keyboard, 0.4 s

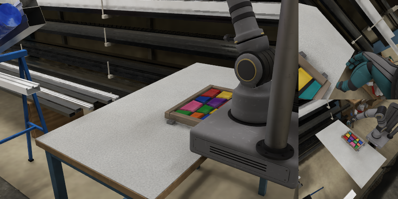R 420 400 1295, 0 100 0, 63 0 78, 50, tips 12 8 104, 18 70 106, 3 70 105. Base. Camera 575, -2 39 92, 100 4 0

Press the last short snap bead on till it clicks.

esc
